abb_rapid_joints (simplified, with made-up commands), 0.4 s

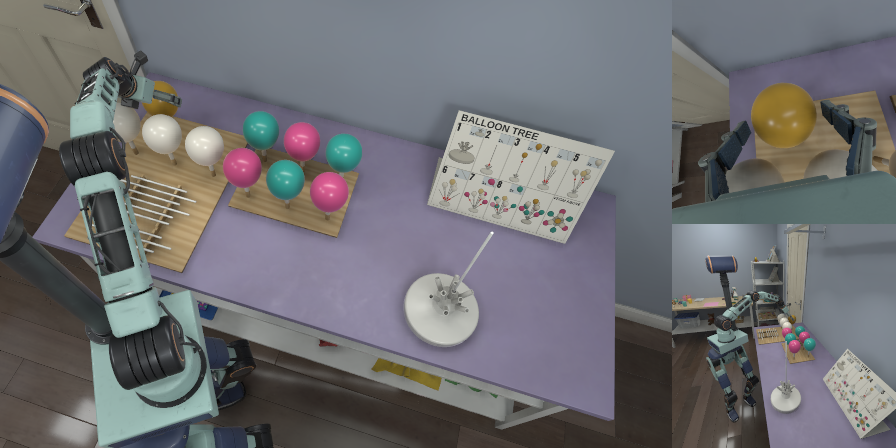R joints -92 59 -4 54 -22 38 45, 104 800 169, 28 49 -82, 87 -50 0, 118. Torso joints 377. Base. Camera 244 -297 1225, 19 45 -87, 95 -31 5
MoveAbsJ [-92.2,59.3,-4.0,54.1,-21.7,38.2,44.5], v10, fine, tool0;
g_MoveTo 118.2;
Set_torso [377.0];
Set_base [0.0,0.0,0.0];

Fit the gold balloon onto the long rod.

MoveAbsJ [-91.2,63.0,-3.7,50.2,-21.6,37.8,43.9], v60, fine, tool0;
